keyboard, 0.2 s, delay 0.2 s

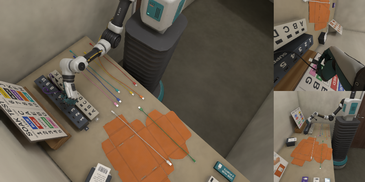R -291 1051 362, -58 58 -58, 76 12 -64, 0, tips 17 38 106, 19 52 108, 7 44 65, -10 43 57, -21 41 52. Base. Camera 2041, 10 91 40, 99 -11 0

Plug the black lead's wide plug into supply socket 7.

> a31 f10 w22
